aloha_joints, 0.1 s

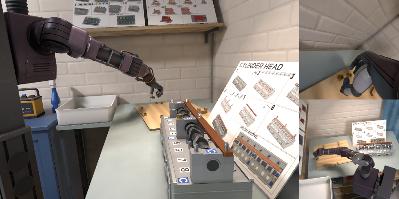R joints 64 26 -68 50 37 -58 54, 681 -230 46, 0 0 -100, 92 -39 0, 14, tips 14 21 90, 14 58 92, 5 37 62, -9 34 55, -18 33 50. Torso joints 696. Base. Camera -408 -728 294, 87 44 -21, 44 -90 -5
[1.124, 0.448, -1.195, 0.867, 0.639, -1.007, 0.950, 0.17, 0.014, 0.021, 0.090, 0.014, 0.058, 0.092, 0.005, 0.037, 0.062, -0.009, 0.034, 0.055, -0.018, 0.033, 0.050, 0.696, 0.000, 0.000, 0.000]

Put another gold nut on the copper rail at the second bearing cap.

[1.109, 0.432, -1.195, 0.829, 0.629, -0.973, 0.948, 0.17, 0.014, 0.021, 0.090, 0.014, 0.058, 0.092, 0.005, 0.037, 0.062, -0.009, 0.034, 0.055, -0.018, 0.032, 0.050, 0.696, 0.000, 0.000, 0.000]
